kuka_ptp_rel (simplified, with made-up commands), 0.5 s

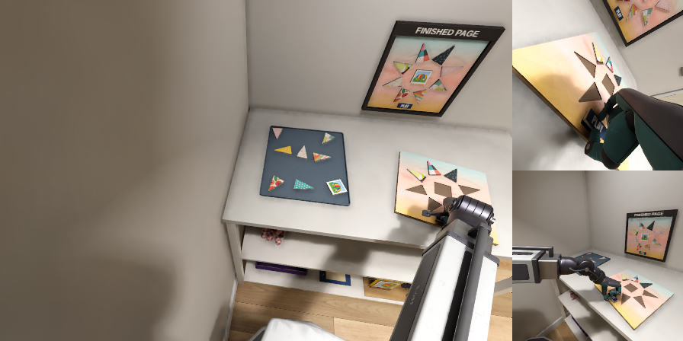R joints 13 80 41 -8 -41 -19, 658 -164 13, -1 -33 -94, 100 6 -3, 3, tips 18 31 104, 18 64 105, 7 33 77, -8 29 69, -17 31 62. Torso joints 657. Base. Camera 20 207 770, 55 29 -78, 48 -88 0

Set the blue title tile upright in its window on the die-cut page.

PTP_REL {A1 0.00, A2 -0.09, A3 0.2, A4 -0.01, A5 0.09, A6 0.02}
GRIP(5.3)
SET_thumb({thumb_x -0.1, thumb_y -4.8, thumb_z 1.3})
SET_index({index_x -0.5, index_y 3.9, index_z 1.1})
SET_ring({ring_x -0.8, ring_y 0.0, ring_z 1.0})
SET_little({little_x -0.8, little_y -0.3, little_z -0.2})
